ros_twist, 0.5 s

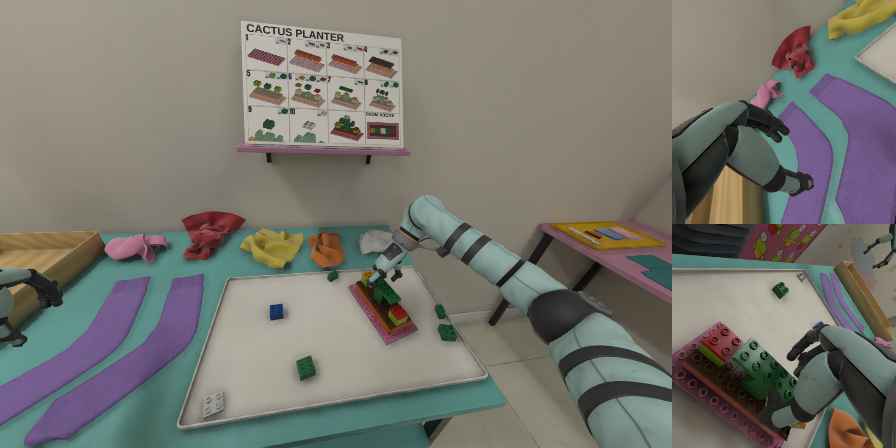R 570 -268 85, 1 -7 -100, -19 98 -7, 27, tips 12 12 90, 13 67 91, 6 37 58. L 522 336 187, 0 0 -100, -100 -8 0, 53, tips 13 -6 104, 18 -72 106, 3 -72 105. Base. Head -15 18. Camera 210 -23 501, 83 -24 -51, -25 -97 6

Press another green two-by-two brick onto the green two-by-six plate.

right_twist: {linear: {x: 0.000, y: -0.002, z: 0.042}, angular: {x: 0.13, y: 0.02, z: 0.00}}
right_gripper: {position: 0.028}
right_thumb: {thumb_x: 0.002, thumb_y: 0.001, thumb_z: 0.000}
right_index: {index_x: 0.000, index_y: 0.000, index_z: 0.000}
right_middle: {middle_x: 0.000, middle_y: 0.000, middle_z: 0.006}
left_twist: {linear: {x: 0.000, y: 0.000, z: 0.000}, angular: {x: 0.00, y: 0.00, z: 0.00}}
left_gripper: {position: 0.053}
left_thumb: {thumb_x: 0.000, thumb_y: 0.000, thumb_z: 0.000}
left_index: {index_x: 0.000, index_y: 0.000, index_z: 0.000}
left_middle: {middle_x: 0.000, middle_y: 0.000, middle_z: 0.000}
cmd_vel: {linear: {x: 0.000, y: 0.000}, angular: {z: 0.000}}
head: {pan: 0.00, tilt: 0.00}
